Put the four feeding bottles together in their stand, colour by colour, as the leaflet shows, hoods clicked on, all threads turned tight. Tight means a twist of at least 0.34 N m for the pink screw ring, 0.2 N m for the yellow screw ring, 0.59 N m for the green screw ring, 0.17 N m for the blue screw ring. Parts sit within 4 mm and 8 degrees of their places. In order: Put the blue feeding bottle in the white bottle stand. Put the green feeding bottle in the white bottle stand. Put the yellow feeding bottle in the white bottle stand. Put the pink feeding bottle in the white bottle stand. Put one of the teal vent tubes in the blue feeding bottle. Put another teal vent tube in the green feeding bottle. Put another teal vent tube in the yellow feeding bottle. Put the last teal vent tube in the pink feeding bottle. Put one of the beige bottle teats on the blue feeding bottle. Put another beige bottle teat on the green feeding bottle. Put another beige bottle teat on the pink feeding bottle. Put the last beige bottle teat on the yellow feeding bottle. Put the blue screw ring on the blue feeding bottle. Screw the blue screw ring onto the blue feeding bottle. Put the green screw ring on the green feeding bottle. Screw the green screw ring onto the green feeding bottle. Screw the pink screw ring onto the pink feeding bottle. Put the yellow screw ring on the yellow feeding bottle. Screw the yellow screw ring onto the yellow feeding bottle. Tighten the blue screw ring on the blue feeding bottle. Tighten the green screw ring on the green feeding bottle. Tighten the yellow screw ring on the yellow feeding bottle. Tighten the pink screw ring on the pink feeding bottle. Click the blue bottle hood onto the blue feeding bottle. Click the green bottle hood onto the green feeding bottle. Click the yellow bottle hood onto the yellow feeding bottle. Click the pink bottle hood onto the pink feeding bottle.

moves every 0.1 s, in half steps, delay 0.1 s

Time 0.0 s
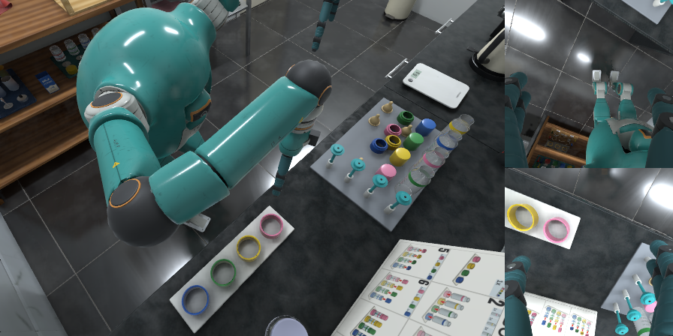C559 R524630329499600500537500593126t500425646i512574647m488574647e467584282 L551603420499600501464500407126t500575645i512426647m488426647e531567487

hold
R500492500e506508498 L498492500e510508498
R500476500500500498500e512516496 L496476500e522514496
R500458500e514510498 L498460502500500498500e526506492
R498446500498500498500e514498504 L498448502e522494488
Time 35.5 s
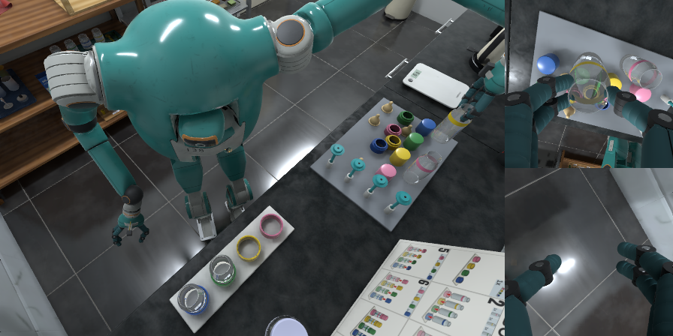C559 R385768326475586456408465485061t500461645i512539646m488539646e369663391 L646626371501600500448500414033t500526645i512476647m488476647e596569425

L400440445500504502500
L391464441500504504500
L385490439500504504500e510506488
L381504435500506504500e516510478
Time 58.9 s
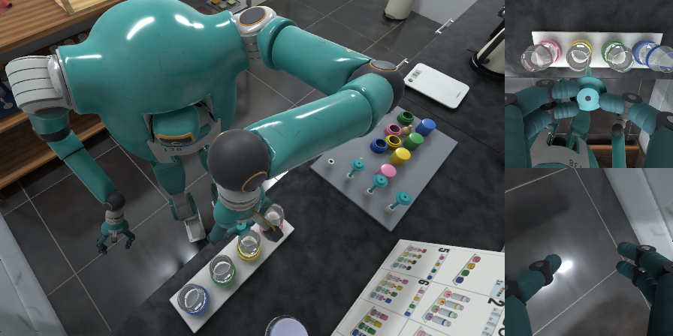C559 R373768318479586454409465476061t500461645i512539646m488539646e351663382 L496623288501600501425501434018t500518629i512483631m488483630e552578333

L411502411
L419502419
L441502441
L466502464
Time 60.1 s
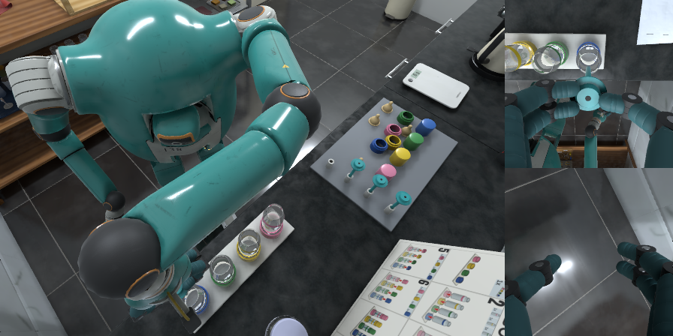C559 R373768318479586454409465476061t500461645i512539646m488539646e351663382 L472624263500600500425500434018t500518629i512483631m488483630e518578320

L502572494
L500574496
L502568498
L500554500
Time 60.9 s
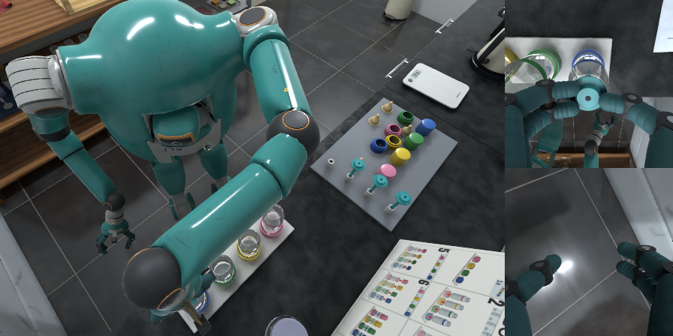C559 R373768318479586454409465476061t500461645i512539646m488539646e351663382 L473648262500600500425500434018t500518629i512483631m488483630e521591319

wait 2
L500500500t500497499i500502499m500502500
Lt500500501i500501500m500501500
L500498500t500502500i500498500m500498500
L500494500t500503500i500497500m500497500
L500480500t500505500i500495500m500495500
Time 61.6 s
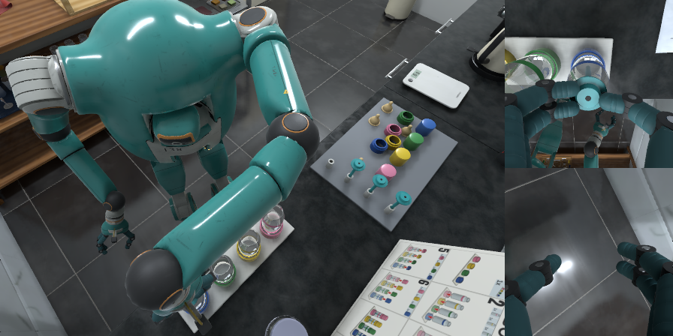C559 R373768318479586454409465476061t500461645i512539646m488539646e351663382 L473650262500600500425500434019t500519629i512483631m488483631e521592319

L502466502
L514458510m500497500
L530460522
L560476543
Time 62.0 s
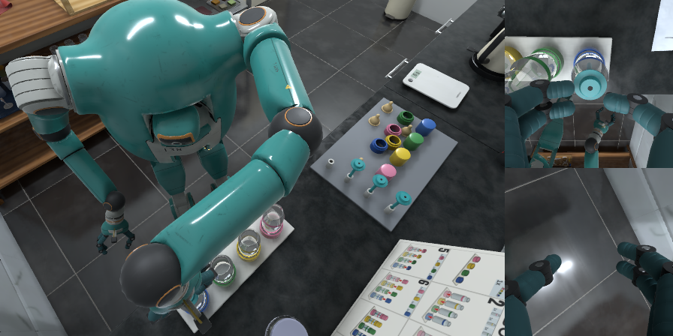C559 R373768318479586454409465476061t500461645i512539646m488539646e351663382 L474643263500600500425500434028t500523629i512478631m488478631e522588319

L585492563
L601502575
L607504581
L609506583
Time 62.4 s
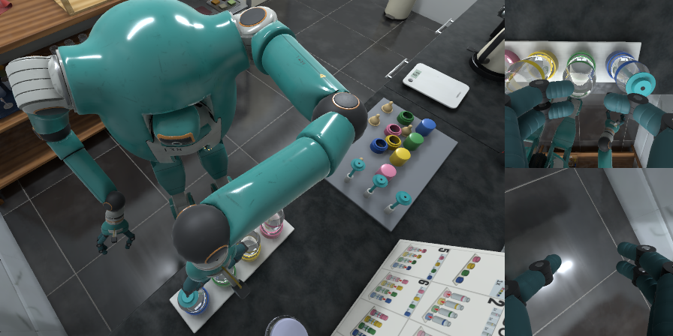C559 R373768318479586454409465476061t500461645i512539646m488539646e351663382 L490640276500600499425500434029t500524629i512478631m488478631e544587327

L607506581
L609506581
L609506581
L607506581
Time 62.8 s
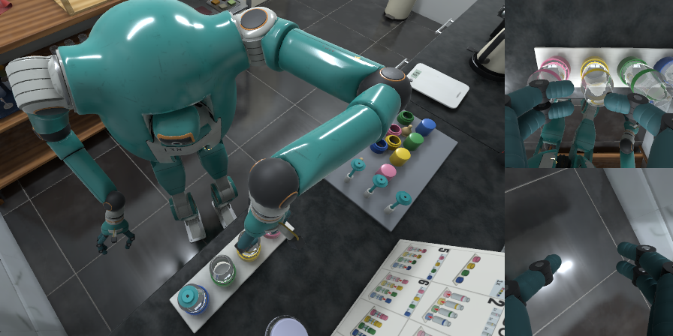C559 R373768318479586454409465476061t500461645i512539646m488539646e351663382 L514641294500600499425500434029t500524629i512478631m488478631e568587345

L607508581
L607510581e557486624
L609512581e545480630
L609512581e533480634
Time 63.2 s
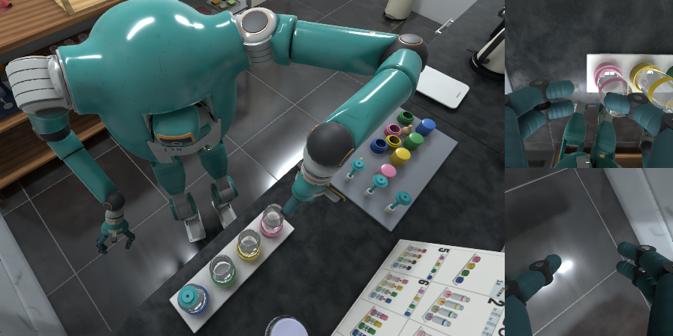C559 R373768318479586454409465476061t500461645i512539646m488539646e351663382 L537643313500600500425500434029t500524629i512478631m488478631e583586371

L607514579e519478630
L607514579500500498500
L605516581
L601514575
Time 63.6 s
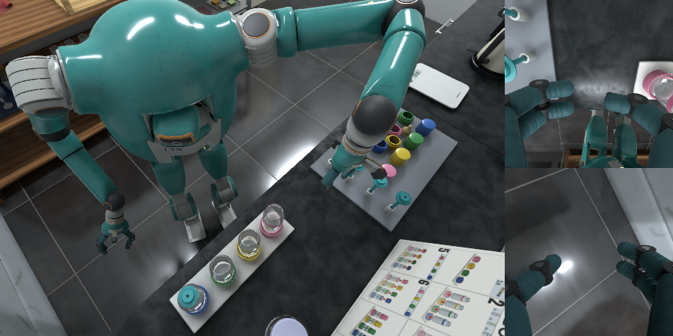C559 R373768318479586454409465476061t500461645i512539646m488539646e351663382 L560646331500600500425500434029t500524629i512478631m488478631e587581400

L593514567
L564516547
L536518528
L514512510
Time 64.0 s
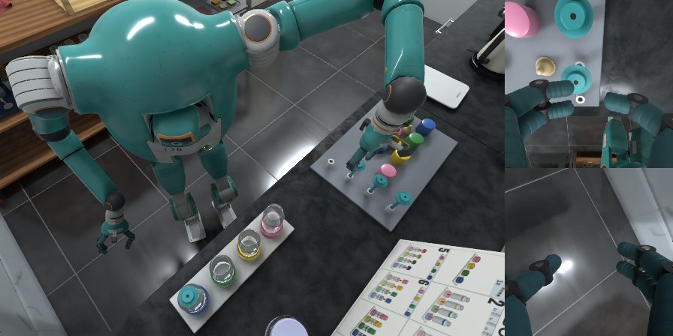C559 R373768318479586454409465476061t500461645i512539646m488539646e351663382 L578649346500600500425500434029t500524629i512478631m488478631e583575418

L504504502
L500500500
hold
L500502500
L500516500
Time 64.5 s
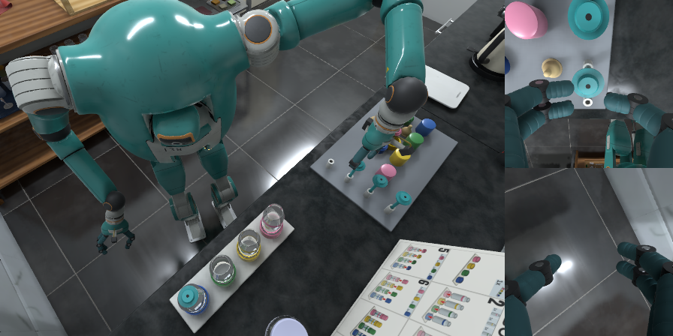C559 R373768318479586454409465476061t500461645i512539646m488539646e351663382 L580651347500600500425500434029t500524629i512478631m488478631e583575419

L502530500
L502532500
L500526500
L500516500
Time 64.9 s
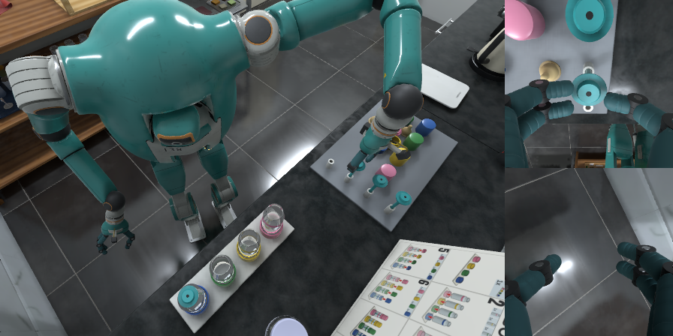C559 R373768318479586454409465476061t500461645i512539646m488539646e351663382 L581656347500600500425500434029t500524629i512478631m488478631e584576418

hold
hold
Li500499500
Lt500494500i500504500m500504500
Li500505500m500505500
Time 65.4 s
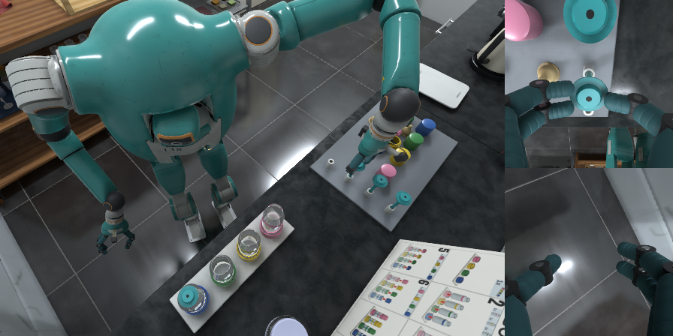C559 R373768318479586454409465476061t500461645i512539646m488539646e351663382 L581658347500600500425500434029t500524629i512478631m488478630e584577418

Lm500505500
Lt500498500i500505500m500505500
Lt500503500i500501500m500501500
Lt500500499i500501499m500501499
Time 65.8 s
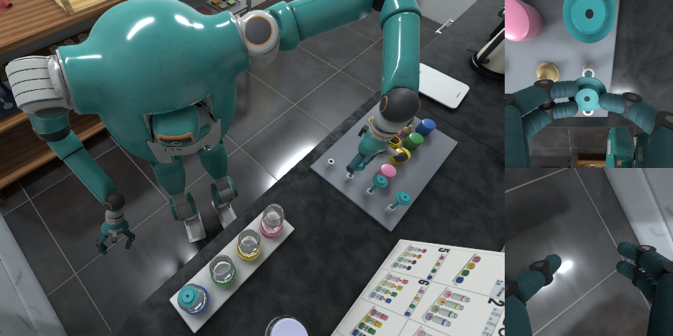C559 R373768318479586454409465476061t500461645i512539646m488539646e351663382 L580658347500600500425500434019t500519629i512482631m488482631e584577418

Lt500497498i500502499m500502499
Lt500496498i500502499m500502499
L500498500
L500486500t500495499i500504499m500504499
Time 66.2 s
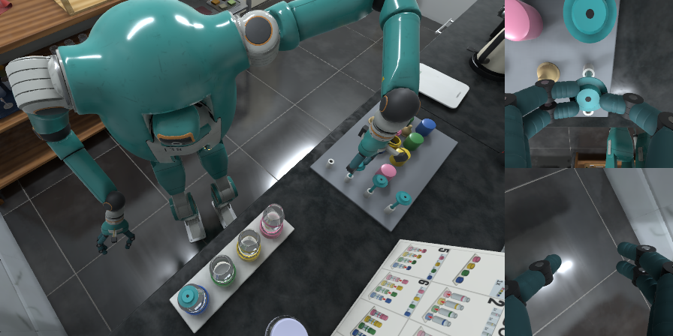C559 R373768318479586454409465476061t500461645i512539646m488539646e351663382 L581658347500600500425500434019t500519628i512483630m488483630e584577418

L500470500
L500454500i500505498
L498444498
L490436494m500504498
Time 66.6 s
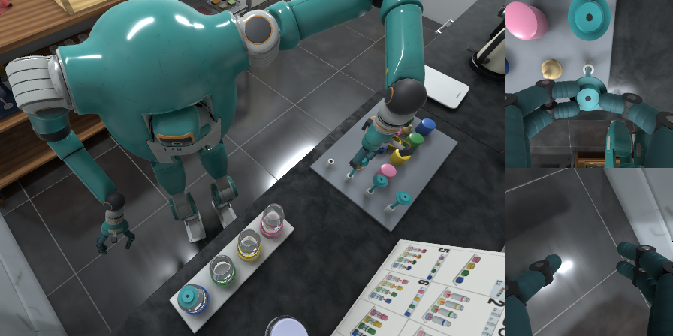C559 R373768318479586454409465476061t500461645i512539646m488539646e351663382 L580650347500600500425500434018t500518629i512483631m488483631e583575419

L478434484
L452446464
L423460443
L405464431e519518408
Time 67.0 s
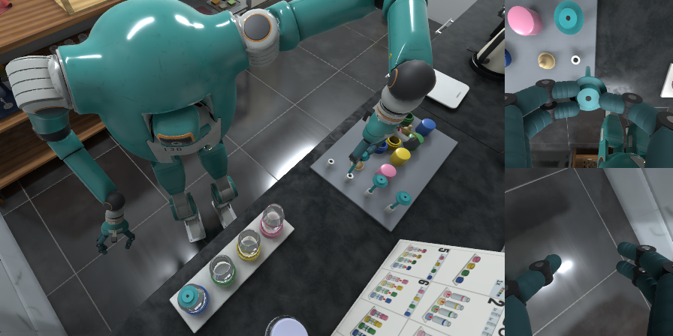C559 R373768318479586454409465476061t500461645i512539646m488539646e351663382 L573637342500600500425500434018t500518629i512483631m488484631e583575417

L399464427
L397462425
L397464427500500502500
L399464427e477500376
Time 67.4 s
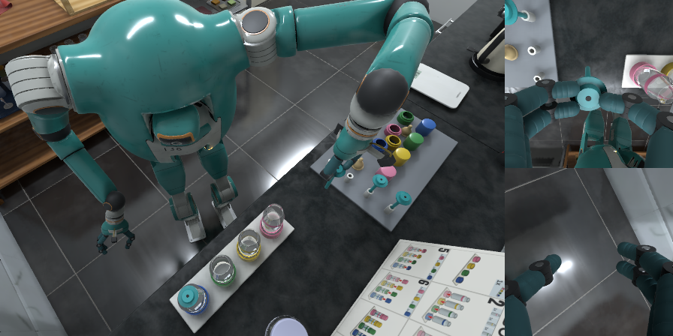C559 R373768318479586454409465476061t500461645i512539646m488539646e351663382 L551629325501600500425501434018t500518629i512483631m488484631e587579393

L397464427e463492374
L395472427e453490380
L395482425
L395492423
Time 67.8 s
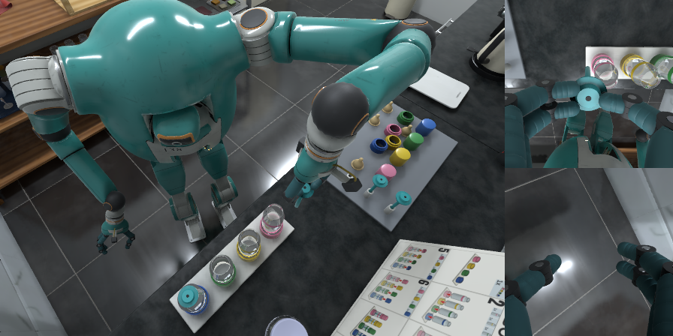C559 R373768318479586454409465476061t500461645i512539646m488539646e351663382 L526622306500600500425501434018t500518629i512483631m488484631e576577359

L395500423
L395500423
L395500425
L401500429
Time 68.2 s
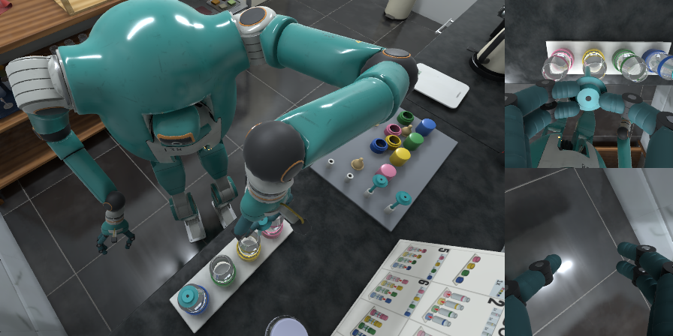C559 R373768318479586454409465476061t500461645i512539646m488539646e351663382 L503622289501600501425501434018t500518629i512483631m488484631e557577337

L411500437
L436502455
L462500470
L484500486
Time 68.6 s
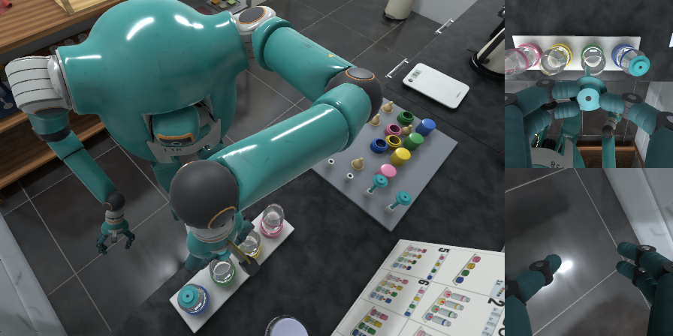C559 R373768318479586454409465476061t500461645i512539646m488539646e351663382 L489622278501600500425501434018t500518629i512483631m488484631e544577328

hold
hold
hold
L500512500
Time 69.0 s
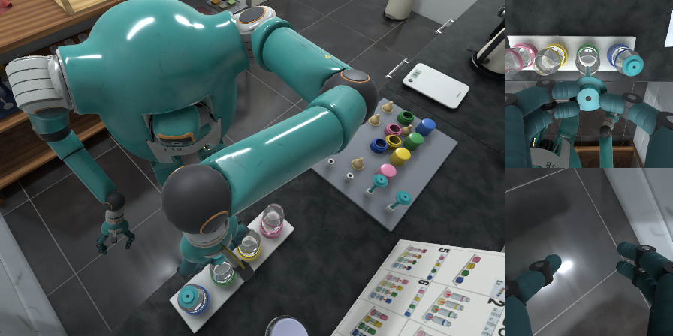C559 R373768318479586454409465476061t500461645i512539646m488539646e351663382 L488622277500600500425500434018t500518629i512483631m488484631e542577327

L500528500500500502500
L500548502
L502560502
L500568502
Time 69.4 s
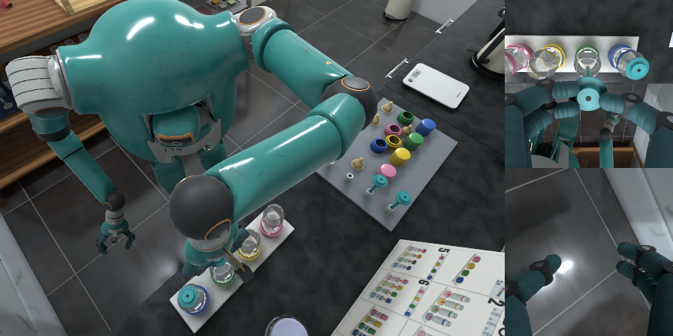C559 R373768318479586454409465476061t500461645i512539646m488539646e351663382 L488630278500600500425500434018t500518629i512483631m488484631e543580327

L500566502
L500558502
L500546500
L498534500
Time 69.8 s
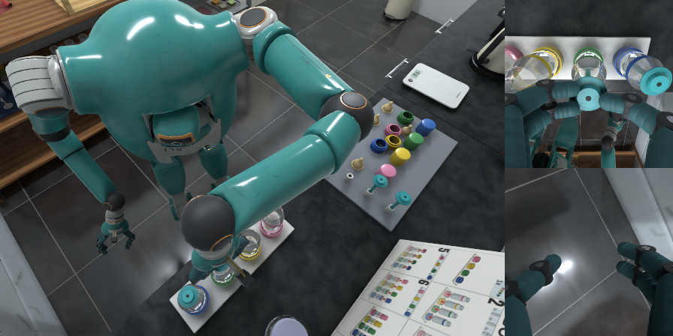C559 R373768318479586454409465476061t500461645i512539646m488539646e351663382 L488643278500600500425499434018t500518629i512483631m488484631e545588327

L500526500
L500520500
L500518500
L500512500
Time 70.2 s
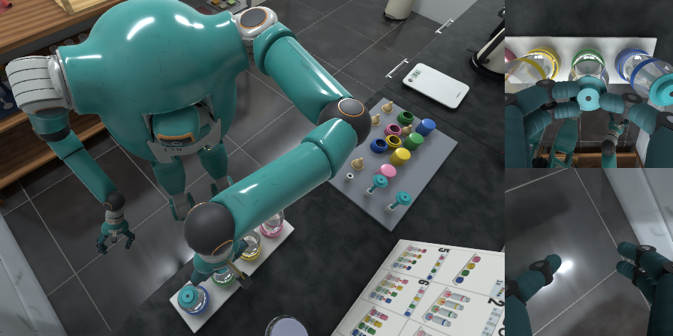C559 R373768318479586454409465476061t500461645i512539646m488539646e351663382 L488649278500600500425499434018t500518629i512483631m488484631e545591327

hold
hold
Lt500496498i500503499m500503499
L502498498t500499499i500501499m500501499
L502496498t500501500i500499500m500499500
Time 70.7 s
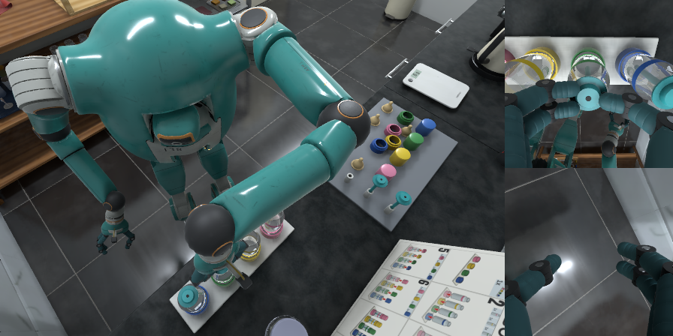C559 R373768318479586454409465476061t500461645i512539646m488539646e351663382 L488650278500600500425499434018t500518629i512483631m488484631e545592326

L500494500t500502500i500498500m500498500
L500482500t500504500i500496500m500496500
L502468502t500505500i500495500m500495500
L514458508t500503500
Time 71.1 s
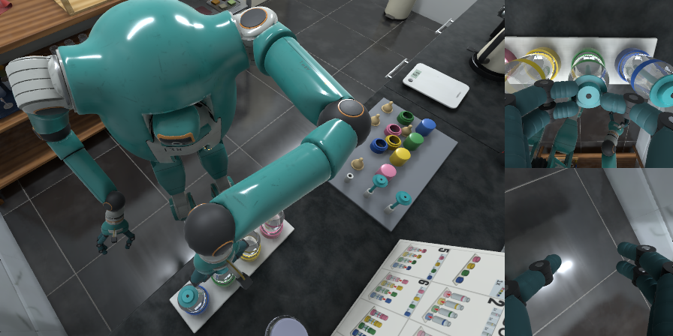C559 R373768318479586454409465476061t500461645i512539646m488539646e351663382 L488648278500600500425499434022t500521629i512481631m488482631e545591327

L530458518
L562476531
L590496545e582492555
L608506555500500500500e593496571
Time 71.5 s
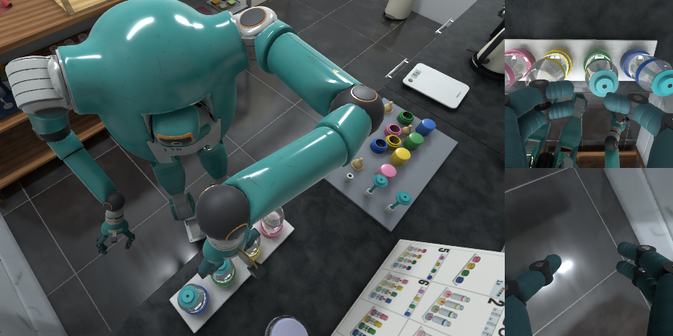C559 R373768318479586454409465476061t500461645i512539646m488539646e351663382 L496640282500600499425499434029t500524629i512478631m488478631e552587331

L615508559e591500583
L617508559e583500591
L619510559
L617510559
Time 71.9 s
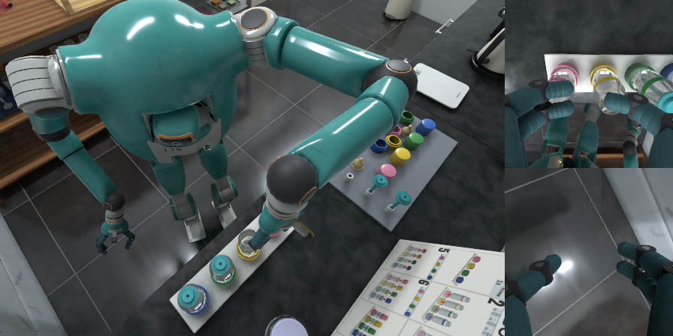C559 R373768318479586454409465476061t500461645i512539646m488539646e351663382 L520642295499600499425499434029t500524629i512477631m488478631e571586349

L617508559
L617510559
L619512561
L617512559500500498500
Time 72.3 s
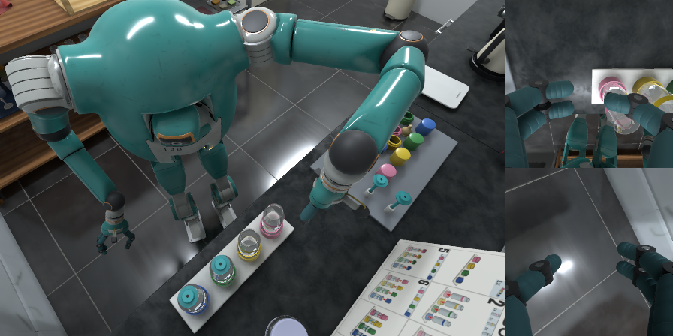C559 R373768318479586454409465476061t500461645i512539646m488539646e351663382 L545644309499600499425499434029t500524629i512477631m488478631e584586373

L619512559e515480596
L617512559
L617512559
L608512555
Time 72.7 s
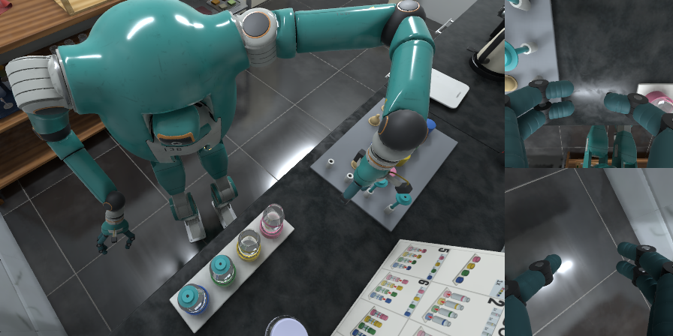C559 R373768318479586454409465476061t500461645i512539646m488539646e351663382 L574647324499600499425499434029t500524629i512477631m488478631e587582399

L598512551
L568516535
L536518520
L516514508502500498500
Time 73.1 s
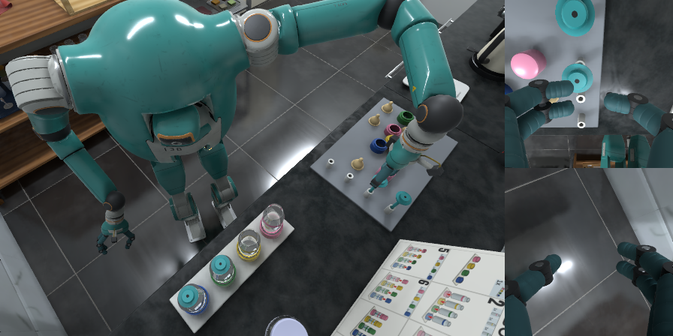C559 R373768318479586454409465476061t500461645i512539646m488539646e351663382 L591649333499600499425499434029t500524629i512477631m488478631e587581407

hold
hold
hold
hold
L500514500
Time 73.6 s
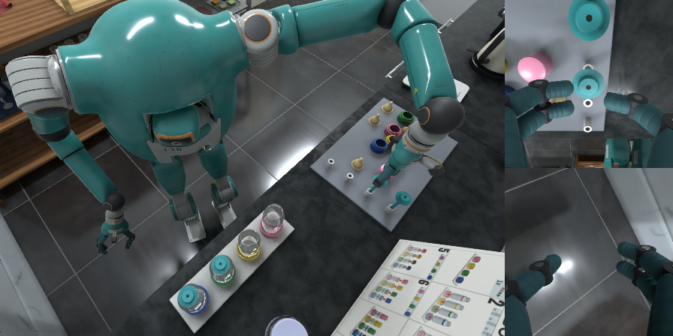C559 R373768318479586454409465476061t500461645i512539646m488539646e351663382 L593651334500600500425500434029t500524629i512477631m488478631e587581407

L500528500
L500532500
L500526500
L500516500
